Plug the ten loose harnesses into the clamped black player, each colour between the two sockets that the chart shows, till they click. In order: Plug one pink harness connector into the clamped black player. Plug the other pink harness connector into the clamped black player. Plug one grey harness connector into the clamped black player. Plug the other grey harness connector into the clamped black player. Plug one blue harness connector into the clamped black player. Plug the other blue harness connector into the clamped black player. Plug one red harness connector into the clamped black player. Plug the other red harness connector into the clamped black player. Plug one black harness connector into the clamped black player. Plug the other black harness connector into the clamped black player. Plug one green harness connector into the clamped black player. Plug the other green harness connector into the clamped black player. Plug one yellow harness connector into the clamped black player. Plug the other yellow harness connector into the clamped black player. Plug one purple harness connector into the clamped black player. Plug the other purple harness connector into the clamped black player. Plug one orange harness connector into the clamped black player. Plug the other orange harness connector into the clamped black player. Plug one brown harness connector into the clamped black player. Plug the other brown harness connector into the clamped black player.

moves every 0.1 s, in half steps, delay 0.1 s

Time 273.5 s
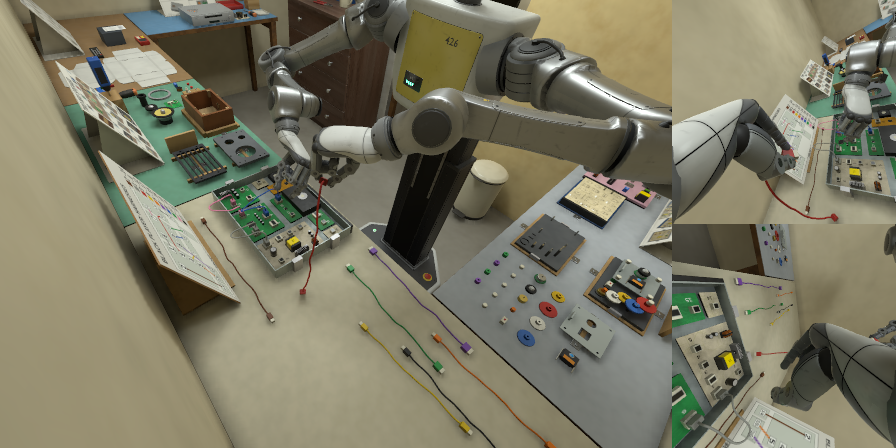C548 R476641404461574445581500442018t515526634i517575635m507547580r489544571e457611530 L501593363475596511592527472003t516464634i517439636m507451567r489453560e623550331

L506460505473530503500t505460480e483470504
L506462505473528503500t504463482i507537479
L505464507473528503500t505462481i508538478
L507466507473528503500t504462482i507537479
R504502496 L507464507473530503500t503470487i505530485m500499499r500500499
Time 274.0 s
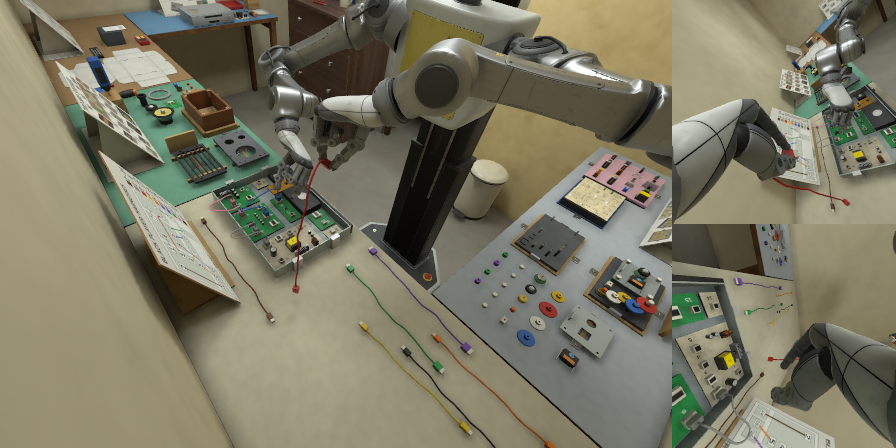C548 R476641404461574445581500442018t515526634i517575635m507547580r489544571e457611530 L502582363472596493578518440003t516464634i518439636m507451567r489453560e620542332

R508506480 L509464508473530503500t502478492i504522490r500499499
R512512463 L507466507473528503500t502476491i504524489
R518518448499500501500 L507470504476524502500t502477492i504522491
R520524437 L507474504480520501500t502480493i504520492r500501501
R523526424496500502500 L507480504486516501500t501480493m500501501
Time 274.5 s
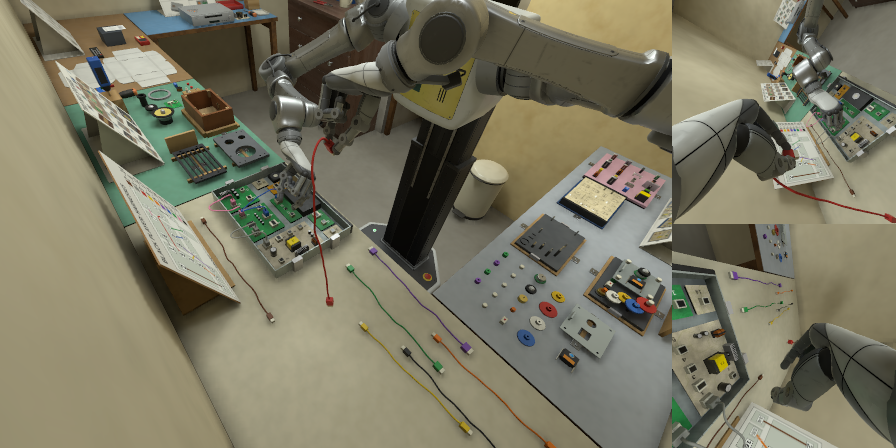C548 R478645395461574445581500442018t515526634i517575635m507547580r489544571e459614522 L503574363467592479562505422004t516464634i521439636m507450566r489452559e618539332

R525526422 L507486504492510500500t501480493
R524526430 L504492504494506500500t502480493
R519520444497500503500 L504496504497502500500t502480493
R514514458 Lt502480493
R510508474 Lt502480493
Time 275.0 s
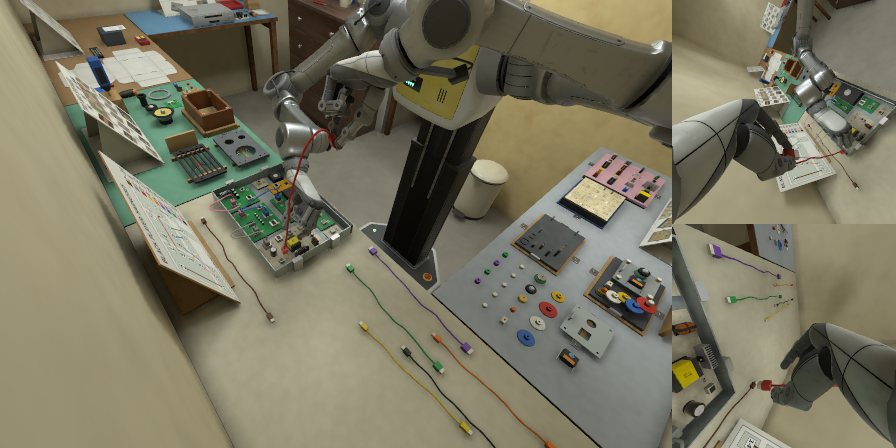C548 R484652377460573444581500442018t515526634i517575635m507547580r489544571e465621504 L505572363465591476556500417003t516464634i521439636m507451567r489453560e618537333

hold
R500500500
hold
R500498503 L502498504
L502498504
